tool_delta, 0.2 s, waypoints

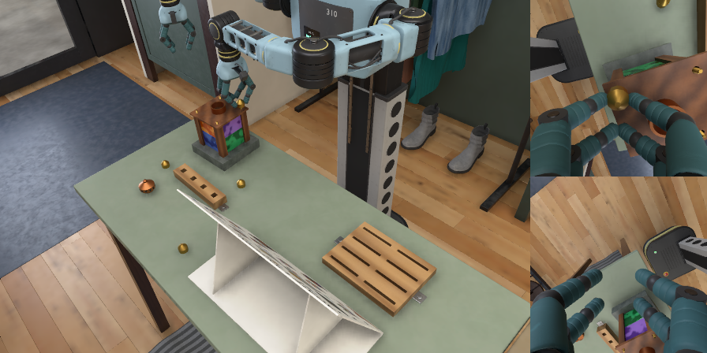R -333 645 1351, 0 100 0, 98 0 20, 34, tips 18 -25 132, 19 26 131, -19 25 131, -19 -25 131. L -151 722 1132, 0 100 0, -89 0 -46, 18, tips 19 16 131, 19 -18 131, -19 -6 127, -19 6 127. Base. Camera 895, -6 67 74, 100 10 0

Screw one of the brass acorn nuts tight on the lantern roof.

R500500500500500500499i500500500m500500500r500500500 L500501505500500500486t500487496i500521492m500508496r500493496 B500500500
